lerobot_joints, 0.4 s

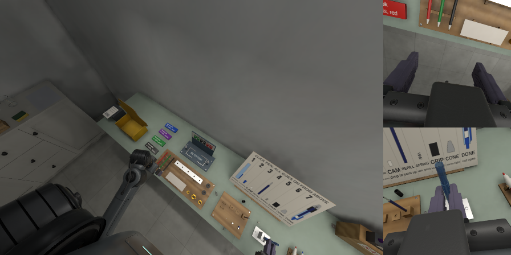R joints -47 18 0 100 14 8 24, 281 -394 122, 89 -14 -44, -16 -99 0, 11. L joints -32 -4 10 132 15 -99 -25, 234 314 211, 0 0 -100, 0 -100 0, 94. Torso joints 693. Base. Camera 216 37 969, 42 28 -86, 55 -84 0
{"right_j1.pos": -47.0, "right_j2.pos": 18.3, "right_j3.pos": 0.4, "right_j4.pos": 99.5, "right_j5.pos": 14.0, "right_j6.pos": 7.6, "right_j7.pos": 23.6, "right_grip.pos": 12, "left_j1.pos": -32.4, "left_j2.pos": -3.5, "left_j3.pos": 10.1, "left_j4.pos": 131.6, "left_j5.pos": 15.1, "left_j6.pos": -99.4, "left_j7.pos": -25.3, "left_grip.pos": 100, "t1.pos": 692.6, "forward.pos": 0.0, "left.pos": 0.0, "turn_left.pos": 0.0}

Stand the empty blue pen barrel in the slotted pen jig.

{"right_j1.pos": -44.4, "right_j2.pos": 17.6, "right_j3.pos": -0.3, "right_j4.pos": 94.7, "right_j5.pos": 13.8, "right_j6.pos": 10.0, "right_j7.pos": 23.5, "right_grip.pos": 9, "left_j1.pos": -32.4, "left_j2.pos": -3.5, "left_j3.pos": 10.1, "left_j4.pos": 131.6, "left_j5.pos": 15.1, "left_j6.pos": -99.5, "left_j7.pos": -25.3, "left_grip.pos": 100, "t1.pos": 692.6, "forward.pos": 0.1, "left.pos": 0.0, "turn_left.pos": 0.0}
